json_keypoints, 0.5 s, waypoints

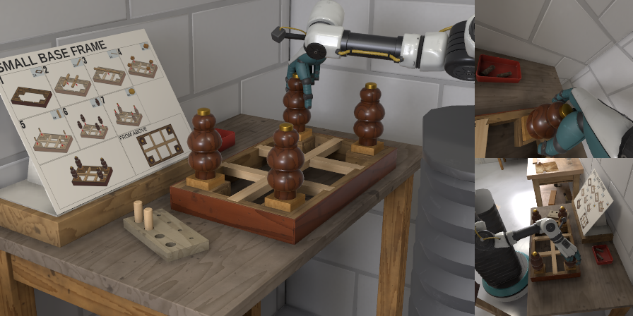R 426 -629 144, 0 0 -100, 50 -87 0, 84, tips 15 -3 124, 24 96 126, 6 96 126, -10 40 66, -22 40 57. Base. Camera 179 949 566, 23 -91 -34, -97 -24 -1
{"arm": {"points": [425.9, -629.0, 263.8, 399.6, -584.2, 143.7, 451.4, -674.2, 143.8], "thumb": [14.7, -2.6, 124.4], "index": [23.8, 96.0, 125.5], "middle": [5.9, 96.5, 125.7], "ring": [-9.6, 40.2, 66.2], "little": [-21.9, 39.5, 57.2]}, "base": [0.0, 0.0, 0.000]}

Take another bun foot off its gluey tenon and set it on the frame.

{"arm": {"points": [427.9, -625.7, 342.4, 405.9, -593.4, 222.4, 449.4, -658.7, 222.5], "thumb": [14.7, 10.6, 124.5], "index": [23.8, 84.1, 125.6], "middle": [5.9, 84.4, 125.7], "ring": [-9.8, 40.2, 65.5], "little": [-20.9, 39.0, 59.1]}, "base": [-0.1, 0.0, 0.000]}
